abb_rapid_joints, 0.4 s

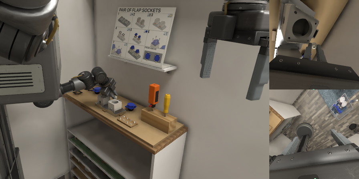R joints -28 136 36 114 -71 35 145, 439 -396 468, 0 0 -100, 0 -100 0, 110. L joints -12 11 15 121 -1 -77 123, 425 450 91, 51 31 -80, 59 55 59, 17. Torso joints 917. Base. Camera 163 -661 570, 32 88 -35, 95 -32 5
T_ROB_R: MoveAbsJ [-27.6,135.7,36.2,114.1,-71.1,35.2,145.3], vmax, fine, tool0;
T_ROB_R: g_MoveTo 110.0;
T_ROB_L: MoveAbsJ [-11.9,10.9,15.1,120.6,-0.8,-77.0,122.8], vmax, fine, tool0;
T_ROB_L: g_MoveTo 17.2;
Set_torso [917.5];
Set_base [0.0,0.0,0.0];

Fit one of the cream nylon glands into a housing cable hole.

T_ROB_R: MoveAbsJ [-27.2,135.3,36.1,114.4,-71.2,35.2,145.2], vmax, fine, tool0;
T_ROB_L: MoveAbsJ [-26.6,12.6,-3.7,129.5,36.1,-52.4,110.5], vmax, fine, tool0;
T_ROB_L: g_MoveTo 0.0;
